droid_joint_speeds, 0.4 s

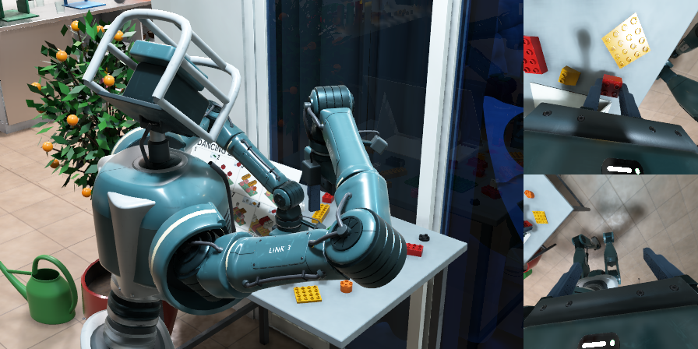R joints 130 55 -84 123 -48 107 -104, 279 -198 436, 0 0 -100, 1 -100 0, 110. L joints 93 53 -123 113 77 -61 2, 388 249 54, 1 1 -100, -87 -49 -1, 30. Torso joints 379. Base. Camera -182 -1134 988, 31 86 -41, 94 -35 -3

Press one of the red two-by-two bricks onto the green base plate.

[0.00, -0.01, 0.00, 0.00, 0.00, 0.00, 0.01, 0.00, 0.00, 0.00, 0.00, 0.00, 0.00, 0.00, 0.00, 1.00, 0.000, -0.082, 0.162, -0.487]
